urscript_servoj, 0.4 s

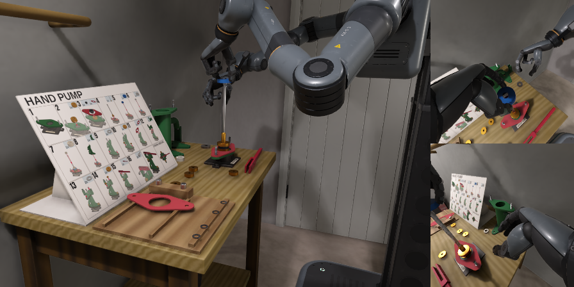R joints 73 60 -91 110 74 -15 62, 560 15 174, -26 58 -77, 91 41 -1, 34, tips 17 22 124, 26 72 125, 6 72 125, -13 40 66. L joints 15 51 -10 137 59 -85 47, 484 157 266, -15 -32 -94, -97 21 8, 24, tips 17 -18 123, 26 -73 125, 6 -44 68, -13 -41 60. Torso joints 652. Base. Camera 98 1086 326, 39 -88 -26, -91 -41 1
servoj([1.2799, 1.0399, -1.5923, 1.9146, 1.2991, -0.2609, 1.0793]) # right
rq_move(165) # right
set_thumb([0.017, 0.022, 0.124]) # right
set_index([0.026, 0.072, 0.125]) # right
set_middle([0.006, 0.072, 0.125]) # right
set_ring([-0.013, 0.040, 0.066]) # right
servoj([0.2672, 0.8849, -0.1770, 2.3857, 1.0218, -1.4829, 0.8133]) # left
rq_move(191) # left
set_thumb([0.017, -0.018, 0.123]) # left
set_index([0.026, -0.073, 0.125]) # left
set_middle([0.006, -0.044, 0.068]) # left
set_ring([-0.013, -0.041, 0.060]) # left
set_torso([0.652])
set_base([0.000, 0.000, 0.0000])

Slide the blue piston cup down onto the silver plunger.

servoj([1.2786, 1.0397, -1.5915, 1.9146, 1.2955, -0.2603, 1.0810]) # right
set_middle([0.006, 0.072, 0.124]) # right
servoj([0.2078, 0.8746, -0.2198, 2.3751, 0.9562, -1.4201, 0.7858]) # left
rq_move(232) # left
set_thumb([0.018, -0.023, 0.123]) # left
set_index([0.025, -0.068, 0.124]) # left
set_base([0.000, 0.000, 0.0002])
